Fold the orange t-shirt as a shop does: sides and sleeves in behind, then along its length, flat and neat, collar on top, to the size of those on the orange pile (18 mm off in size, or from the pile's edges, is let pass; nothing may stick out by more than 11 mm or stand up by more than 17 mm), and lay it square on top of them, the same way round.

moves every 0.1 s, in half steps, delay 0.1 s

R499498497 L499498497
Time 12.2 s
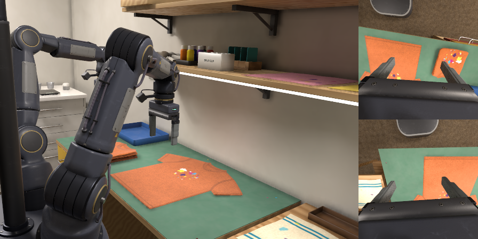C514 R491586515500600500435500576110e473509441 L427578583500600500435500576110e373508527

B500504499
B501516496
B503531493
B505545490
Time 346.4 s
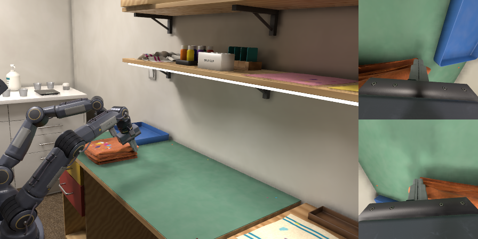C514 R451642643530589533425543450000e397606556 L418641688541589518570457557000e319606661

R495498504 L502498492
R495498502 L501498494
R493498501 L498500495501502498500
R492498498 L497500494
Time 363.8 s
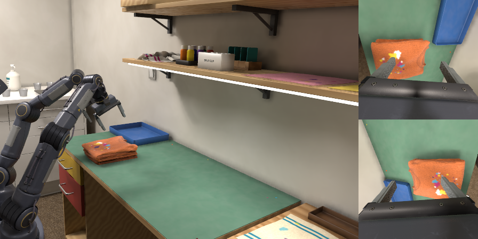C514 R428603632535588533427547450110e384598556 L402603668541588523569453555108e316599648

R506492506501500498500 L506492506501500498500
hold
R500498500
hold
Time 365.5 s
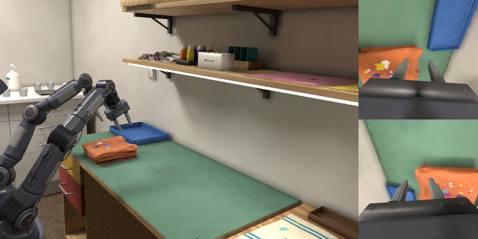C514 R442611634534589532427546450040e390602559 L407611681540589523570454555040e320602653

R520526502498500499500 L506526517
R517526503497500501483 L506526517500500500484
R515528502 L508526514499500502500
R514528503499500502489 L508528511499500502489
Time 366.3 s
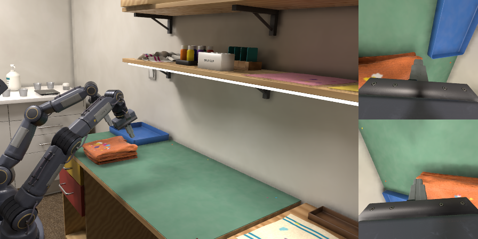C514 R448622636533590530426544449000e393604558 L411622687539589523571456555000e320604657

R504534505 L505532503
R505532503 L505534503
R505534503 L505536503
R505534503 L505534503
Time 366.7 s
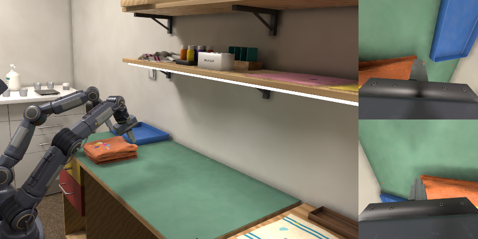C514 R450630637533590530426544449000e394604556 L412630688539589523571456555000e318604659

R503534502 L503532504
R502534501 L502532501
R499528502 L500528500
R500522500 L500522500
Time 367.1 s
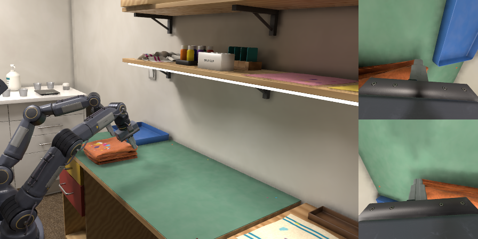C514 R451637638533590530426544449000e395604554 L413637689539589523571456555000e316604660

R500516500 L499516502
R500510500 L500510500
R498504499 L498504499
hold
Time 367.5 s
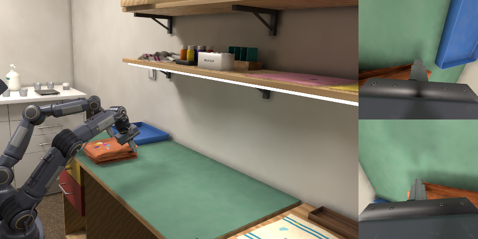C514 R451641638533590530426544449000e395604553 L414641689539589523571456555000e316604661

hold
hold
R497498501 L499498497
R496498503 L500498496
R495498504 L503498495
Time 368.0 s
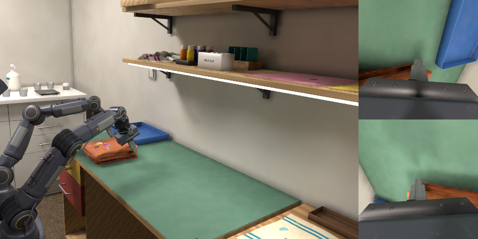C514 R451642638533590530426544449000e395604553 L414641689539589523571456555000e316604661

R493498505 L504498493
R492498507 L503500490
R491498509 L504498489
R491498509 L506498490499500502500
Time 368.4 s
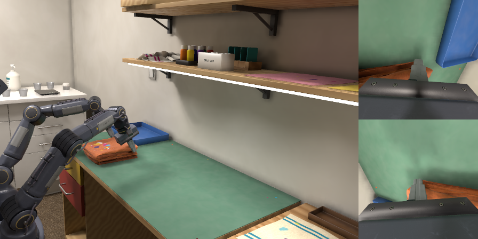C514 R450641640533590530426544449000e395604554 L415641687539589523571456555000e317604660

R492498507 L506498490
R492498507 L504500489
R489498508 L502500488
R489498508 L502500488
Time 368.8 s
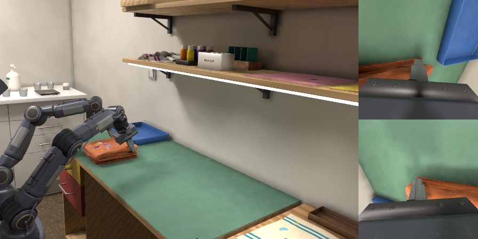C514 R448641642533590530426544449000e395604555 L416641685538590522571456555000e318605660

R491498504 L501498489
R492498502 L500498491
R493498501 L499498493
R492498498 L495498493
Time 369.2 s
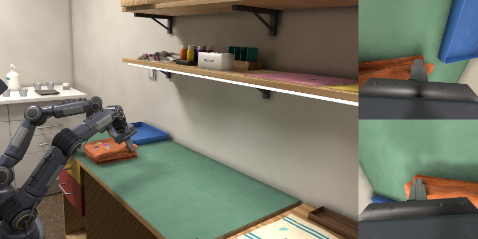C514 R447641643533590530426544449000e394604556 L417641683538590522571456555000e318604659

R490498494 L492498493
R488498493 L490498494
R491500492 L488498493
R491500492 L489498491
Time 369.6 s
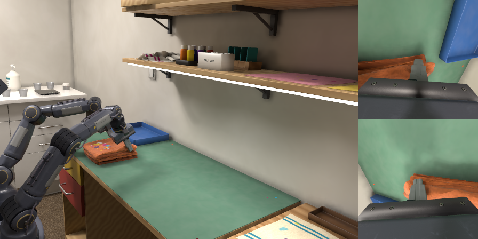C514 R445641642533590530426544449000e393603554 L415641682538590522571456555000e317604659

R489498491 L491498492
R489498491 L491500492
R489498491 L489498491
R491498492e504502493 L489498491
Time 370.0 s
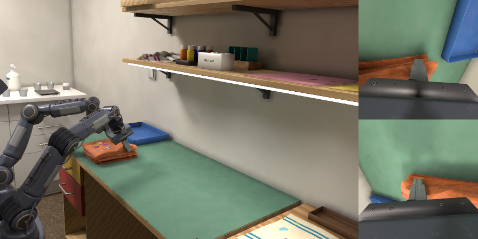C514 R443642640533590530426544449000e392602552 L413642680538590522571456555000e315603658

R491498492e504502493 L489498491
R491500491e501498494 L490498494
R489498491 L490498494
R490498490 L488498493
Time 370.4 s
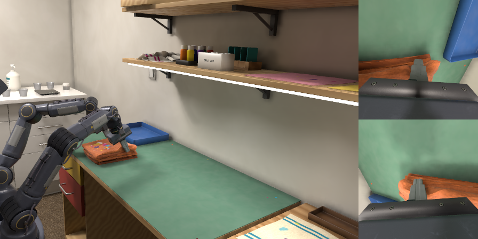C514 R441641639533590530426544449000e392602550 L411641679538590522571456555000e312602658

R491498491 L488498493
R491498491 L488500493
R491500491 L490500494
R493498492 L490498497
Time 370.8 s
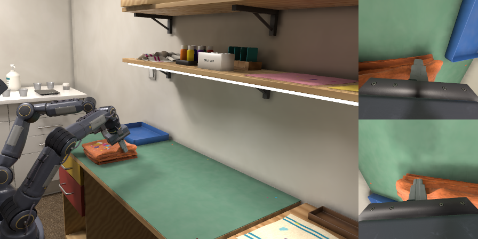C514 R439641637533590530426544449000e391601548 L409642678538590522571456555000e310601657

R494498494 L493498496
L495498497
hold
hold
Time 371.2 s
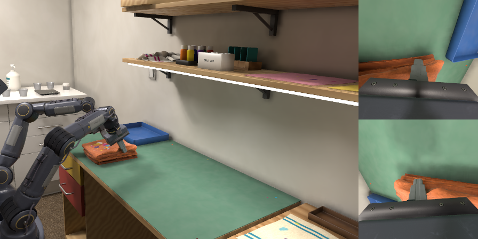C514 R438641636533590530426544449000e390600546 L408641677538590522571456555000e308600657

R499498497
R500498496 L497498501
R501498494 L495498504e500504509
R505498491 L491498509
R508496486499500502500 L489498512
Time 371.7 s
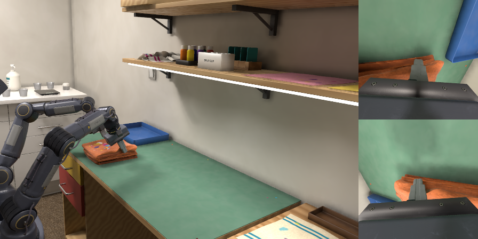C514 R439641635533590530426544449000e390600546 L407641679538590522571457555000e308600658

R508494482 L487494511
R507492483498500499510 L487492511500500500510
R502490488498500499507 L489490508500500500507
R500488491500500500512 L492488502500500500512
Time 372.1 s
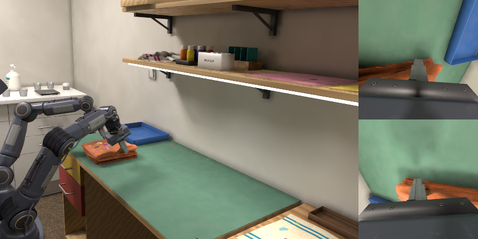C514 R441640632532590529426543448000e390600544 L405640681538590522571457555000e306600659

R497478494 L494478499
R496468495500500500509 L496468495500500500519
R493460496 L494462494
R491458495500500500516 L492458493500500500522
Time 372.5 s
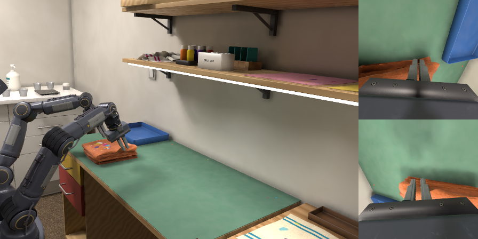C514 R440634631532590529426543448019e390600544 L404634681538590522571457555018e306600658

R491456495 L492454493
R492454493500500500510 L492454493500500500511
R491458495 L491458492
R490460494501500498513 L491460492501498498512
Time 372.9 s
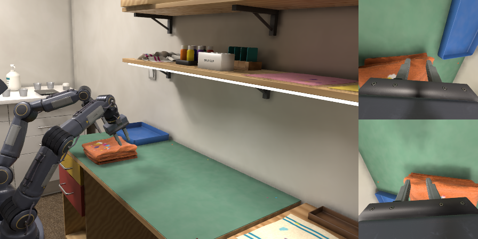C514 R439626630532590529426543448036e389599546 L403626679538590522571457555037e307599657

R489464496 L491464492502498497500
R487462495504500497513 L492464489502500497513
R485464498 L492464486
R482464499502500497513 L494464483502500497513
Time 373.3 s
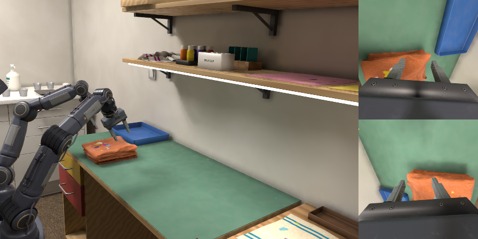C514 R436617629533589531426545449063e387598547 L401617677539589523570455555062e307598655

R479464500502500497500 L494464483
R479464500503500499512 L495464481500500496513
R478466502503500499500 L496466479
R476466502504500497511 L494466478502500497511
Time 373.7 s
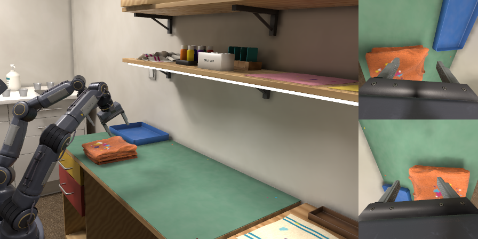C514 R432610630534588532427547450088e385598549 L400610673542588523569453555089e308598653

R476466502 L495468476
R476470502501502498508 L495470476501500498507
R480476503501502498500 L496476479501500498500
R483480502501500498503 L495478484501500498503
